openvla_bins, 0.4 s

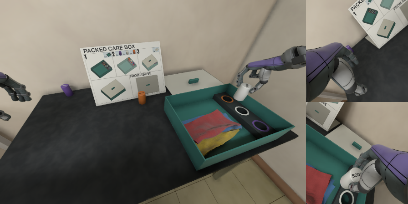R 388 -65 461, -1 74 67, -32 -64 70, 35, tips 15 20 124, 24 70 125, 7 70 125, -10 43 56. L -398 11 320, 0 74 67, 15 67 -73, 60, tips 15 -9 124, 21 -84 126, 4 -84 126, -12 -85 121. Base. Head 0 42. Camera 441, 0 -74 -67

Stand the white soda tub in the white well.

166 155 149 128 131 129 54 128 128 128 128 128 128 128 128 128 128 128 128 128 128 128 128 128 128 160 128 128 128 128 128 128 128 128 128 128 128 128 128 128 128 128 128
